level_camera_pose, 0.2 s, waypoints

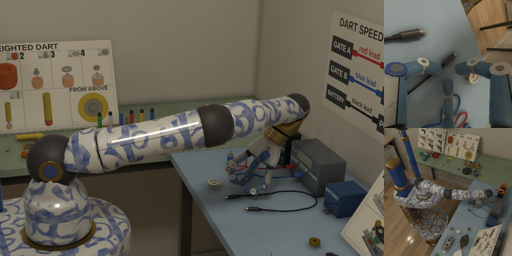R 145 692 1329, -52 84 -16, -65 -27 71, 24, tips 0 -20 133, 17 10 132, -17 10 132. Base. Camera 722, 1 37 93, 100 -3 0
R536673582448584484435473571024t500500500i500500500m500500500 B500500500

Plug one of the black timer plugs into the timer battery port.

R535674582448584484435473571024i500499500m500499500
